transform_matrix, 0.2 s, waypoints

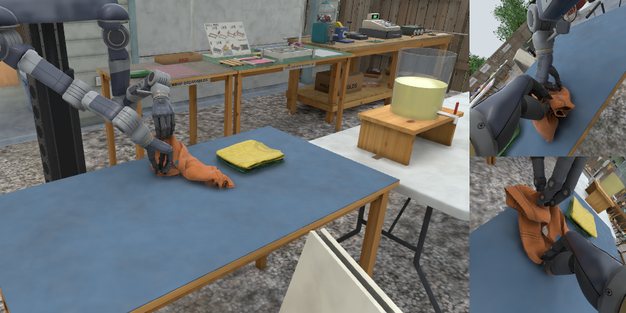R 552 92 16, 0 0 -100, 4 100 0, 0, tips 15 40 125, 22 51 126, 3 49 125, -12 47 122, -28 49 109. L 457 159 94, 22 -13 -97, -84 48 -26, 0, tips 10 -49 120, 20 -58 125, 2 -61 126, -13 -53 122, -27 -54 109. Base. Camera 1650 -597 639, -66 63 -41, 68 73 3
right matrix: -0.999 0.041 -0.002 0.552 0.041 0.999 0.004 0.092 0.002 0.004 -1.000 0.016; gripper: 0.000; thumb: 0.015 0.040 0.125; index: 0.022 0.051 0.126; middle: 0.003 0.049 0.125; ring: -0.012 0.047 0.122; little: -0.028 0.049 0.109
left matrix: -0.500 -0.837 0.221 0.457 -0.866 0.483 -0.129 0.159 0.001 -0.256 -0.967 0.094; gripper: 0.000; thumb: 0.010 -0.049 0.120; index: 0.020 -0.058 0.125; middle: 0.002 -0.061 0.126; ring: -0.013 -0.053 0.122; little: -0.027 -0.054 0.109
base: 0.000 0.000 0.000

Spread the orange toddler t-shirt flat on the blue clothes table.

right matrix: -0.999 0.041 -0.003 0.552 0.041 0.999 0.001 0.090 0.003 0.001 -1.000 0.019; thumb: 0.021 0.084 0.099; index: 0.018 0.024 0.112; middle: 0.005 0.038 0.119; ring: -0.012 0.048 0.122
left matrix: -0.500 -0.837 0.221 0.458 -0.866 0.483 -0.128 0.159 0.000 -0.255 -0.967 0.094; thumb: 0.020 -0.078 0.102; index: 0.020 -0.035 0.114; middle: 0.004 -0.047 0.120
